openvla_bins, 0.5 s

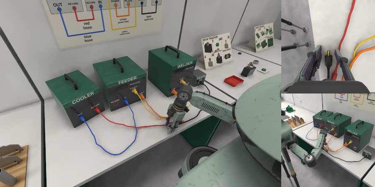R 169 197 828, -21 81 55, -39 -59 71, 40. Base. Camera 1552, 0 -77 -63

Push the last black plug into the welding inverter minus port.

150 123 135 128 128 128 65 128 128 128
